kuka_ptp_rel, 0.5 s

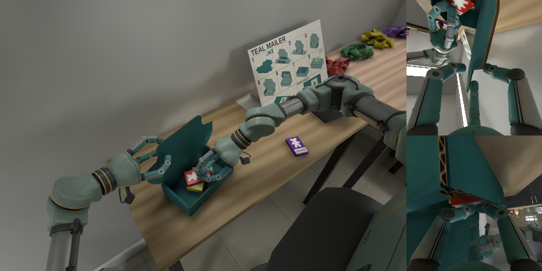R joints 70 42 -85 115 -125 45 126, 498 -12 61, 29 71 -64, -56 67 49, 1, tips 0 -4 144, 7 7 147, -8 6 147. L joints 67 40 -63 80 -61 67 44, 576 68 182, 4 -96 -26, 72 21 -66, 37, tips 0 26 146, 23 -13 146, -23 -13 147. Torso joints 362. Base. Camera 200 252 675, 49 -46 -74, -71 -70 -4

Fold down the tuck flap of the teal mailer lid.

R: PTP_REL {A1 0.02, A2 -0.02, A3 -0.01, A4 -0.08, A5 0.11, A6 -0.03, A7 -0.08}
R: GRIP(6.9)
R: SET_thumb({thumb_x 0.0, thumb_y -5.0, thumb_z 1.6})
R: SET_index({index_x -0.1, index_y -1.3, index_z -0.4})
L: PTP_REL {A1 -4.22, A2 0.04, A3 5.78, A4 3.50, A5 -5.36, A6 0.96, A7 -43.42}
L: GRIP(37.1)
